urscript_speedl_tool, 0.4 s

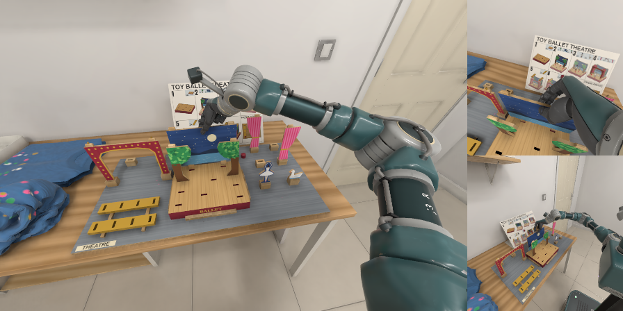R -97 280 470, -48 87 0, -11 -6 99, 1, tips 14 37 124, 23 52 126, 5 53 125, -10 43 55, -22 42 51. Base. Head -17 40. Camera 499, 0 64 77, 100 0 0

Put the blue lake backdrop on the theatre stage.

speedl(in_tool([-0.002, 0.000, 0.004, 0.00, 0.02, 0.02]), a=5)
rq_move(254)
set_thumb([0.000, 0.000, 0.000])
set_index([0.000, 0.000, 0.000])
set_middle([0.000, 0.000, 0.000])
set_ring([0.000, 0.000, 0.000])
set_little([0.000, 0.000, 0.000])
set_base([0.000, 0.000, 0.000])
set_head([0.00, 0.00])
